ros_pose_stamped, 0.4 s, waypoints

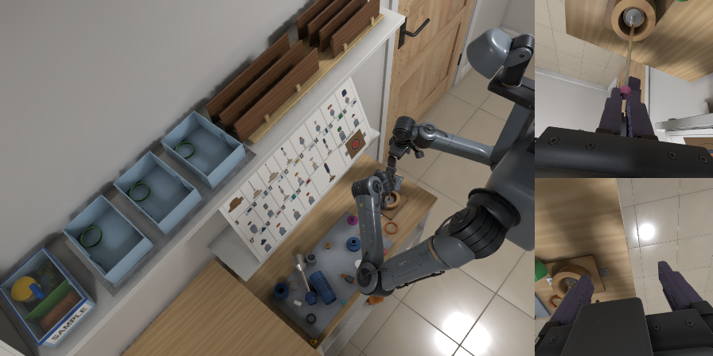R 451 -108 123, 0 0 -100, 0 -100 0, 94. L 401 22 207, 16 -60 -79, 97 26 0, 13. Base. Camera -17 803 1694, 45 -28 -85, -72 -67 -16
right_pose: {position: {x: 0.4509, y: -0.1078, z: 0.1230}, orientation: {x: -1.000, y: 0.000, z: 0.000, w: 0.000}}
right_gripper: {position: 0.0940}
left_pose: {position: {x: 0.4008, y: 0.0224, z: 0.2067}, orientation: {x: 0.575, y: 0.750, z: -0.199, w: 0.260}}
left_gripper: {position: 0.0128}
base: {forward: 0.0000, left: 0.0000, turn_left: 0.000}

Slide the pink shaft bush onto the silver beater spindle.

right_pose: {position: {x: 0.4506, y: -0.1079, z: 0.1229}, orientation: {x: -1.000, y: 0.000, z: 0.000, w: 0.000}}
left_pose: {position: {x: 0.4008, y: 0.0222, z: 0.1320}, orientation: {x: 0.575, y: 0.750, z: -0.199, w: 0.260}}
left_gripper: {position: 0.0000}
